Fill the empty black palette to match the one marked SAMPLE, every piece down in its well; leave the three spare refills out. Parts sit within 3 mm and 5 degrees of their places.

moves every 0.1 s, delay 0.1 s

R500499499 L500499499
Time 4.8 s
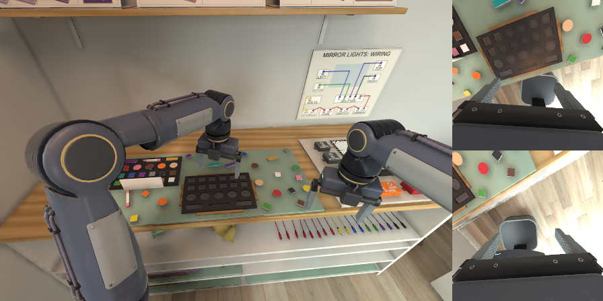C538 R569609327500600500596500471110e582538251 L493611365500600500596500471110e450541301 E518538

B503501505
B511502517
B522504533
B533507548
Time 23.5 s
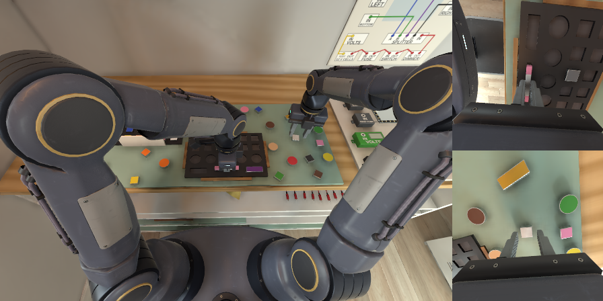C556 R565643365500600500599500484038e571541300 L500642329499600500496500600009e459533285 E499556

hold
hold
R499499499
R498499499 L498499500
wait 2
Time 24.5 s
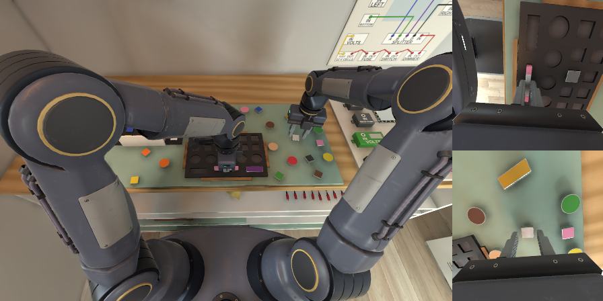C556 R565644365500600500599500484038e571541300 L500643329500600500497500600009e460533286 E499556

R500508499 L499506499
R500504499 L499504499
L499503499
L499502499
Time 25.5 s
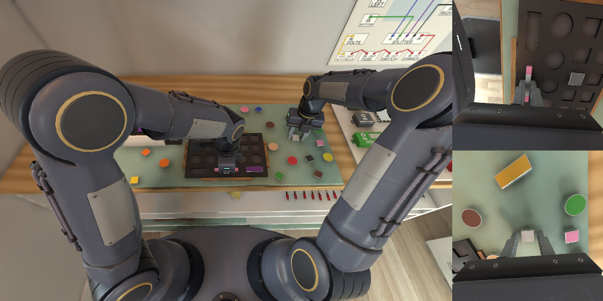C556 R565648365500600500599500484033e571542302 L500646330500600500497500600009e461534287 E499556

hold
hold
R500495499 L499495499
R500488499500500500504 L499488499
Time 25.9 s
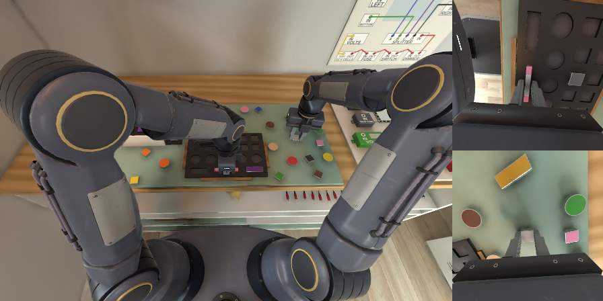C556 R565648365500600500599500484025e571542302 L500647330499600500497500600015e461534288 E499556

R492483499500499500500 L491485499500503499500
R480483499500498500500 L476487499500508500500
R467486499500498500500 L461489501500511500523
R457490498500497500500 L451492501500513500500
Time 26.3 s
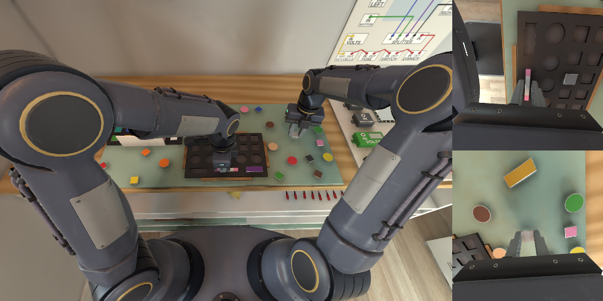C556 R561642365500600500599500486025e570540300 L495642329500600500502500600015e455532284 E499556

R452493498500497500500 L445495501500513500500
R451495499500497500500 L444496501500512500500
R451496499e484502508 L445497501500512500500
R451497498500498501500 L446498501500512501500
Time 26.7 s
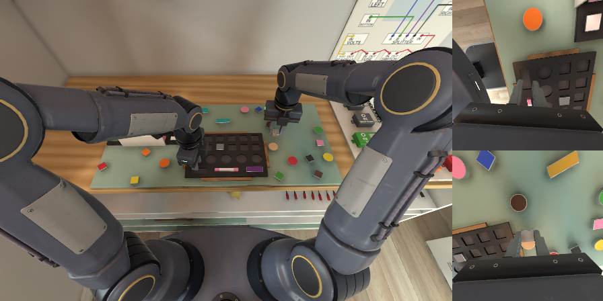C556 R541639365500600500599500490025e563540301 L473639330500600500521500598026e440531278 E499556

R452497499501497501500 L446499501500512501500
R452498499501497500500 L446499501500513501500
R451499499500497500500 L444499501500513500500
R451499498500497500500 L445500501500512500500
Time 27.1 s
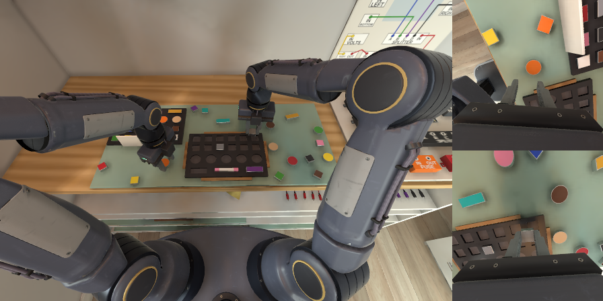C556 R520638364500600500600500494025e554541304 L449638330500600500539500592038e430531272 E499556

R450500498500497501500 L444501501500512501500
R451501499500498501500 L445501501501513501500
R453502499500498500500 L446501501500513501500
R452502499501497500500 L445502501500513501500
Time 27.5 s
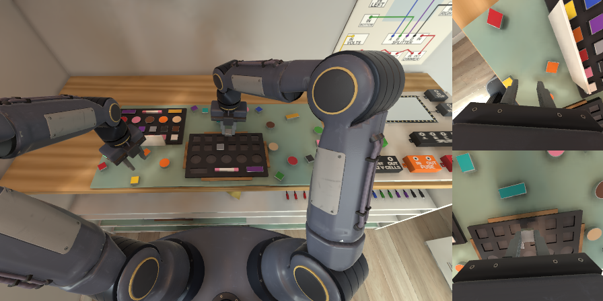C556 R499638363500600500600500497025e543544308 L424639330500600500556500583038e425532268 E499556

R454503499501497500500 L448503501500513500500
R456505499500497501500 L451504501500513500500
R466507499500498501500 L460506501500511501500
R477508499500498500500 L473507501500508501500
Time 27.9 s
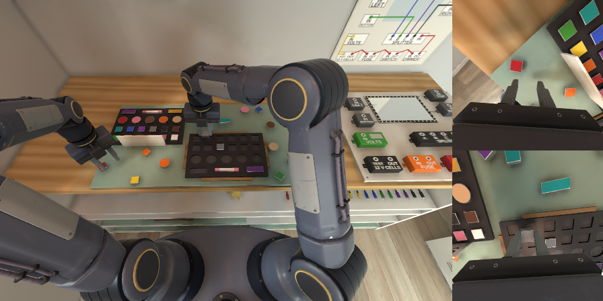C556 R478640363500600500600500502025e529550312 L401641331501600500571500571038e422534272 E499556

R488506498 L486505500501505501500
R496502499 L495502500
R500499499 L500499499500501500500
hold
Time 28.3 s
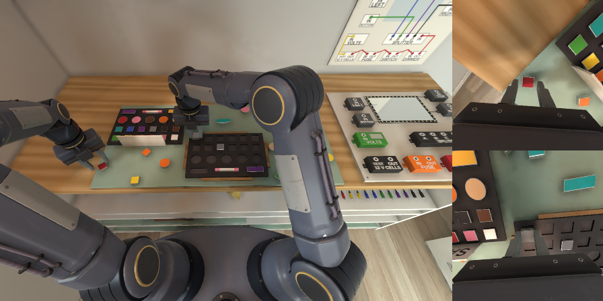C556 R472642362500600500600500504025e524553313 L393643331500600500576500565038e420535275 E499556

hold
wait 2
R503499499 L503499499
hold
hold
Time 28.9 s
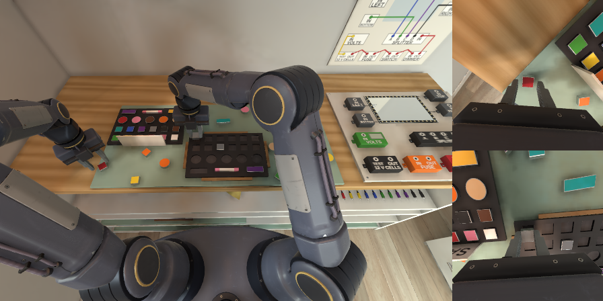C556 R472642362500600500600500504025e525553313 L394643331500600500576500564038e420535275 E499556

hold
R500503499 L501503499
R500507499 L501508499
R501508499 L501510499
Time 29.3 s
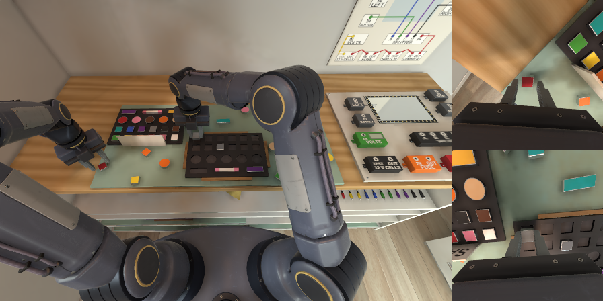C556 R472643362500600500600500504025e524553313 L394644331500600500577500564038e420535276 E499556

R501505500 L501508499
R501503499 L501504499
R501503499
hold
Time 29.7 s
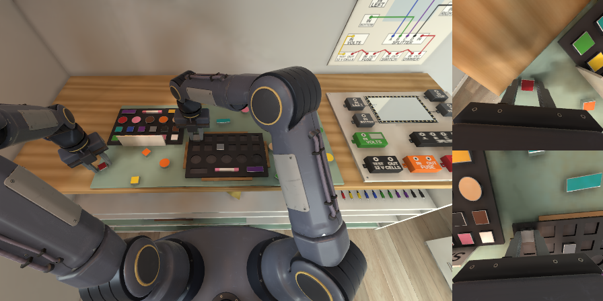C556 R472646362500600500600500504025e524554314 L394647331500600500576500564038e420536278 E499556

hold
hold
R501499499500500500510 L501499499500500501481
R501499499500500500506
hold
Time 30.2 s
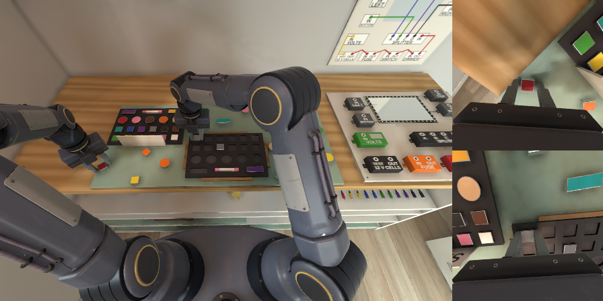C556 R472646362500600500600500504025e524554314 L394647331500600500576500564038e420536278 E499556

hold
hold
hold
hold
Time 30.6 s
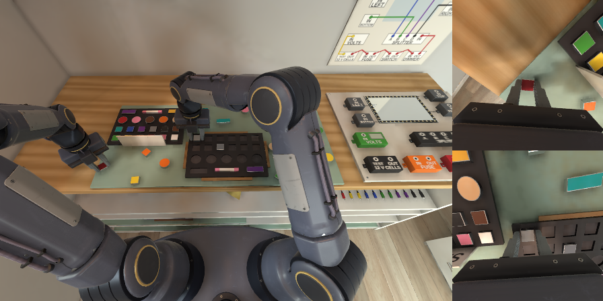C556 R472646362500600500600500504031e524554314 L394647331500600500576500564025e420536278 E499556

hold
R500496499 L500495500
R500489499 L501488500
R507485503501498501500 L509483501500502500500
R519486510500493501500 L522483505500506500500
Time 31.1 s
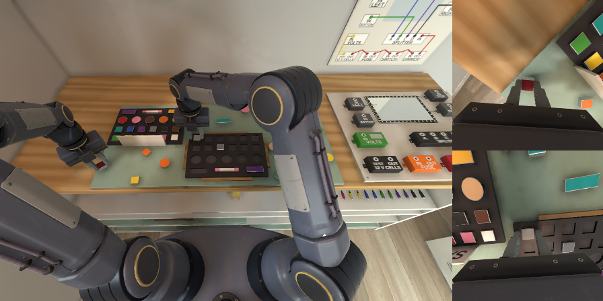C556 R472644362500600500600500504031e524554313 L394644331500600500577500564025e420536277 E499556

R531490517500489500507 L536485510500508500500
R537494522500488500500 L545489513500509500500
R542496524500488500500 L552492514500509500500
R542497525500489500500 L553495515500509500500
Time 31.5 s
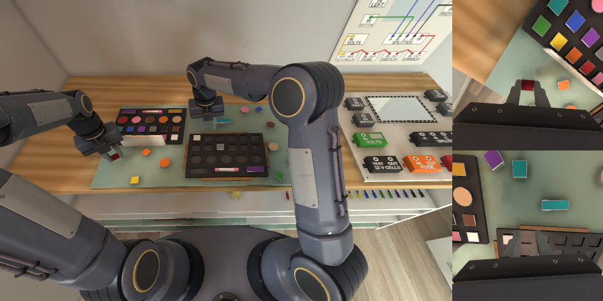C556 R485640371500600500598500520033e532552315 L410639336499600500584501554025e423534274 E499556

R542497525500489500500 L553496515500509499500
R542499524500488500500 L553497514500509499500
R542500524501488499500 L553497515501509500500
R543500525501488499500 L553498515501510500500
